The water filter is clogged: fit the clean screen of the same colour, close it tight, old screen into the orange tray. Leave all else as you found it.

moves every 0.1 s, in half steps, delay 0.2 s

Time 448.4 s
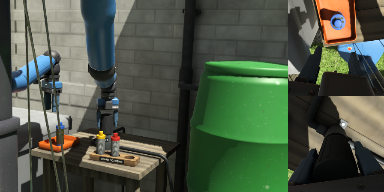C508 R464596632500600500596500529067e466522554 L403578623500600501571500430052e374541551

R499500499500396500500
R500500500500394500500
R500500500500394500500
R500500500500394500500
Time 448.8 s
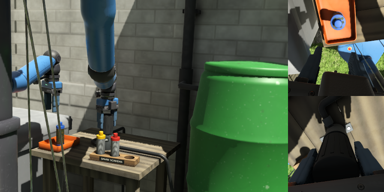C508 R464596631500600500568500573067e466523553 L403578623500600501571500430052e374541551

R500500500499394501500
R500500500499394501500
R500498500500394500500
R500498500501394501500
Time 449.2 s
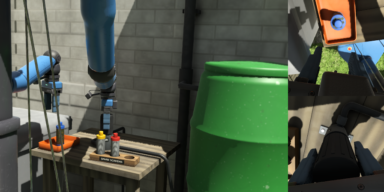C508 R464596631500600499483501599067e466523553 L403578623500600501571500430052e374541551

R500500500501394501500
R500500500500394500500
R499500499500394500500
R500500500500394500500
